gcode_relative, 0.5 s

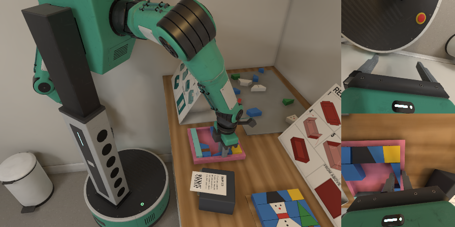R 27 -627 900, -1 0 -100, -67 -74 0, 23. L 84 241 467, -1 0 -100, -64 76 0, 110. Base. Camera -564 -813 1593, 63 45 -63, 55 -83 -5

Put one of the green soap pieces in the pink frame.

T1 G91 G1 X32.2 Y2.3 Z24.6 A0.1 B0.0 C-6.7 S58.6
